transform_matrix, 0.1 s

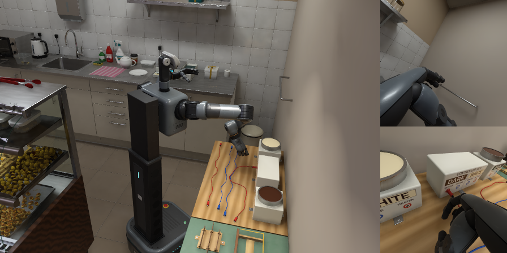R 472 -333 74, 39 7 -92, -34 -92 -22, 13, tips 17 26 108, 26 67 109, 6 44 75, -13 40 67. L 549 270 443, 30 -93 -23, -89 -19 -42, 96, tips 17 13 122, 29 -106 123, 6 -107 125, -18 -107 121. Base. Camera -1001 -1312 1254, 61 62 -49, 73 -68 3
right matrix: 0.855 -0.339 0.394 0.472 -0.396 -0.915 0.074 -0.333 0.335 -0.219 -0.916 0.074; gripper: 0.013; thumb: 0.017 0.026 0.108; index: 0.026 0.067 0.109; middle: 0.006 0.044 0.075; ring: -0.013 0.040 0.067
left matrix: -0.351 -0.886 0.303 0.549 -0.328 -0.186 -0.926 0.270 0.877 -0.425 -0.225 0.443; gripper: 0.096; thumb: 0.017 0.013 0.122; index: 0.029 -0.106 0.123; middle: 0.006 -0.107 0.125; ring: -0.018 -0.107 0.121
base: 0.000 0.000 0.000

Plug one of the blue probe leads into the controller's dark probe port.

right matrix: 0.927 -0.154 0.342 0.485 -0.196 -0.976 0.092 -0.312 0.320 -0.152 -0.935 0.064; ring: -0.013 0.041 0.066
left matrix: -0.352 -0.886 0.302 0.548 -0.328 -0.186 -0.926 0.270 0.877 -0.425 -0.225 0.443
